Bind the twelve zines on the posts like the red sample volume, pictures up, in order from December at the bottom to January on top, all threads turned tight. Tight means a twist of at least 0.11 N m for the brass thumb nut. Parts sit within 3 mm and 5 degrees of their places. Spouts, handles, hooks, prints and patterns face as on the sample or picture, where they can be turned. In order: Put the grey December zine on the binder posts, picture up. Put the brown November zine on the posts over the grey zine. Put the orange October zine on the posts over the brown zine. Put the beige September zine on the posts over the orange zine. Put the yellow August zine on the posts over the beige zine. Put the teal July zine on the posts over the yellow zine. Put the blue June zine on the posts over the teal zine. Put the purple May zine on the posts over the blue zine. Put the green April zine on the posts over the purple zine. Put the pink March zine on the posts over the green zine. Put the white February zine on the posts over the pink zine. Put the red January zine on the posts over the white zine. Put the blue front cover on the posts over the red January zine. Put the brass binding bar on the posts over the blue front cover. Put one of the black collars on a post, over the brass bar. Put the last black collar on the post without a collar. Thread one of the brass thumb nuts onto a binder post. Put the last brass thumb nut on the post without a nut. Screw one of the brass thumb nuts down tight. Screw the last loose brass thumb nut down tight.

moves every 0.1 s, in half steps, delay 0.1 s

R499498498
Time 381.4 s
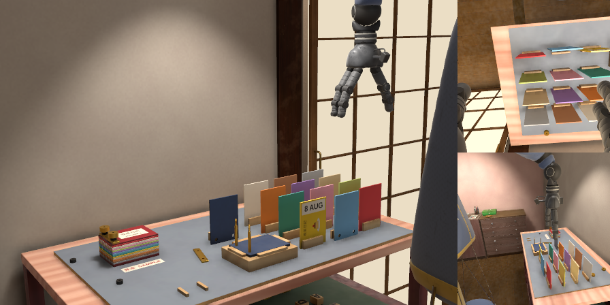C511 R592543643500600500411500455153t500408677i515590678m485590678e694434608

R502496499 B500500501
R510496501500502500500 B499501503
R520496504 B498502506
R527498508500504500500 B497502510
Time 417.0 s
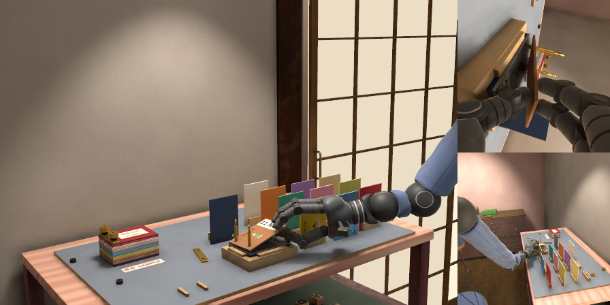C511 R529611588402519498482403483006t500485677i515514678m485513678e676505587

R516502509500510494500i500503500
R517504511500510492500m500503500
R517504511500508494500
R514504508500506494500
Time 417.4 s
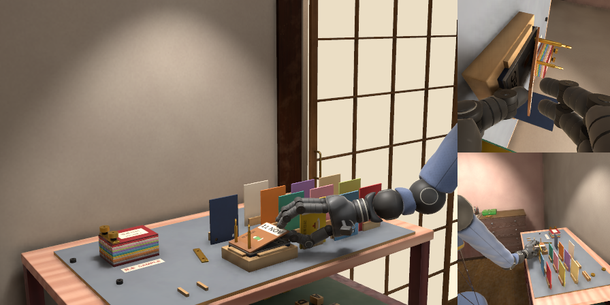C511 R533613591403523505477404484013t500481677i515517678m485517678e678502586

R511502505500506494500
R509500505499506496500
R509498505499506496500t500498500i500503500m500502500
R518486497501504496500
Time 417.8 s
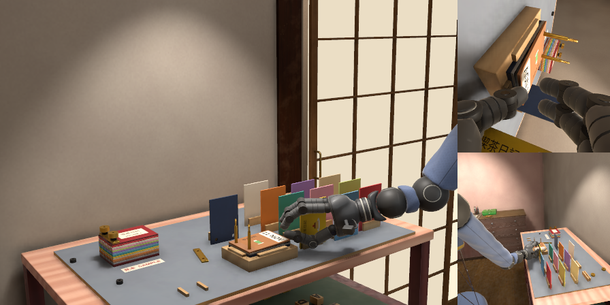C511 R535613592404526509473405486014t500481677i515517678m485517678e680500585

R524468490499506496500m500502500
R516440494498512487500
R503416503494520477500
R494406507493524473500
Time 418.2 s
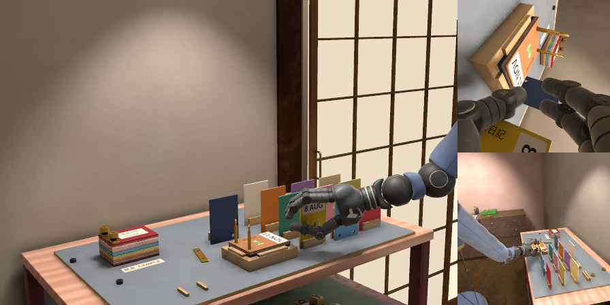C511 R538603593408535516463408491018t500479677i515519678m485519678e687488577

R491412510492526471500e519406449
R489426516492526471500
R487440521492526471500
R484456526492526471500
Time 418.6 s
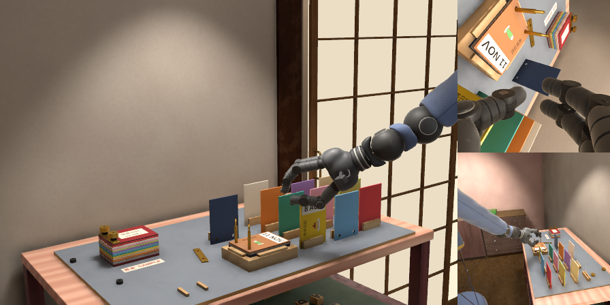C511 R536588596422554530444417504018t500479677i515519678m485519678e687469568

R481470528492528471500
R480482532492528471500
R480490534494528471500
R480494534494526471500e409478533
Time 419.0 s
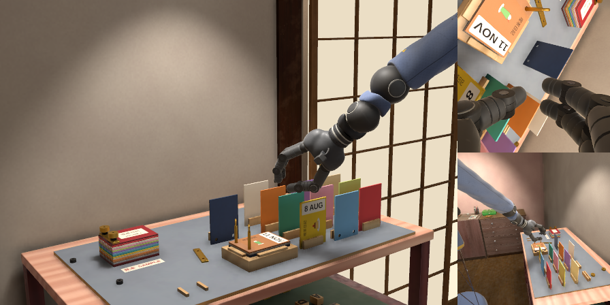C511 R533584604442571540431431521018t500479677i515519678m485519678e671455570

R481496534493526473500e410490536
R484496533493526473500
R485496531493524473500
R483498528493524473500
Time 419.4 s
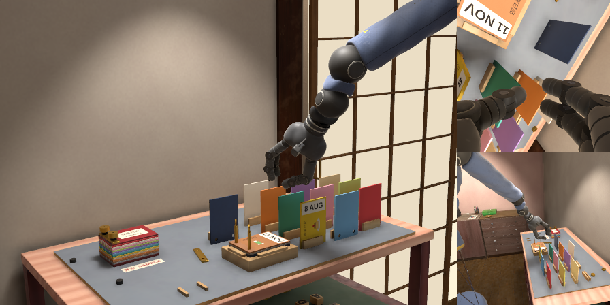C511 R530584611464582545424446537018t500479677i515519678m485519678e652452576

R485498531495522475500
R485498531495522475500
R487496530494522477500
R488496528494522477500
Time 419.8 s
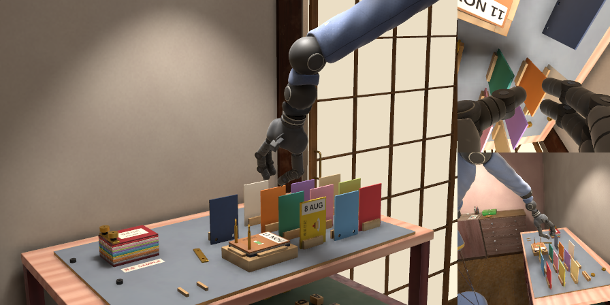C511 R527584619489589544424464553018t500479677i515519678m485519678e632450580

R488496528496520478500
R488496528496520478500e399494503
R488498528496520480500e396494498
R488498528494520479500
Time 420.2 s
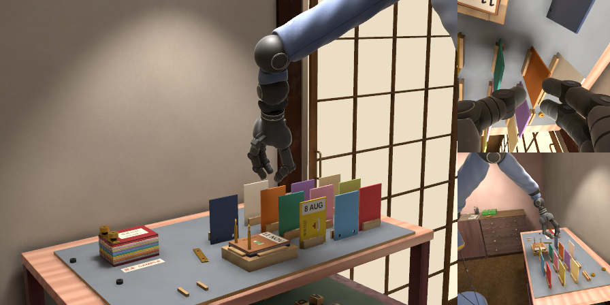C511 R524584625509591541428478566018t500479677i515519678m485519678e611448580

R488498528494520477500
R488498528496520478500
R486508525496520478500
R489518524496518480500
